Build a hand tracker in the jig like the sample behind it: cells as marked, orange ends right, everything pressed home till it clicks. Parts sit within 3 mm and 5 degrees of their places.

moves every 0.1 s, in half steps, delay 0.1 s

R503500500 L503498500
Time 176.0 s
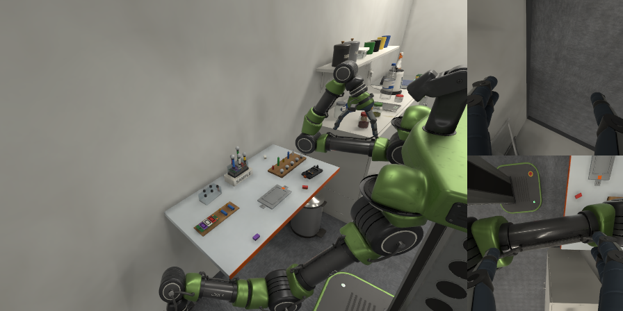C531 R617606463500600500422500562126t500425646i512574647m488574647e580631491 L426719329452588494570533437126t500575645i512426647m488426647e524688347

R503498500 L503496500
R503492500e500496500 L503490500e498492501
R504484499e500486500 L502482499e498482501
R504474499e500478500 L502472499e498472501
R504466499e500470500 L502464499e498464501
R503458500e500462500 L503454500e498456501
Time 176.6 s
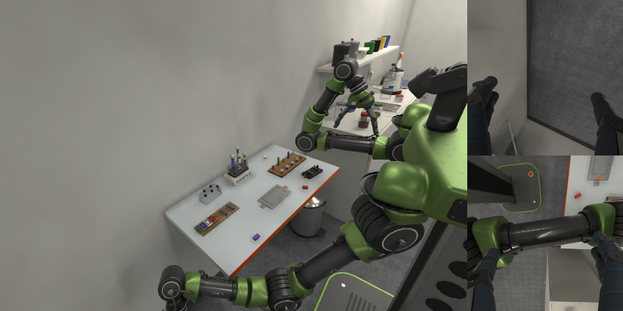C531 R617603463500600500422500562126t500425646i512574647m488574647e580627491 L426715329453588494570533437126t500575645i512426647m488426647e524684347

R504448502e501452502 L503446500e498450501
R504440502e501444502 L503438500e497444502
R506436501e501438502 L503434500e496442501
R504438499e500440500 L503434500e496442501
R504442499e500446500 L503440500e498444501
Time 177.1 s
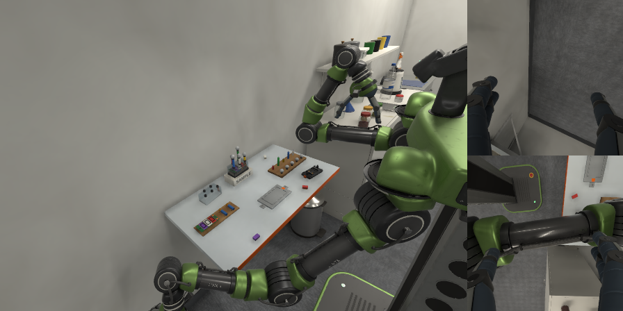C531 R617591463500600500422500562126t500425646i512574647m488574647e580615491 L426703329452588494570533437126t500575645i512426647m488426647e523673347

R503446500e499450498 L503444500e498444501
R503448500e500452500 L503444500e498444501
R503446500e500450500 L503444500e498444501
R503446500e500448500 L503442500e498444501
R503446500e500450500 L503444500e498444501
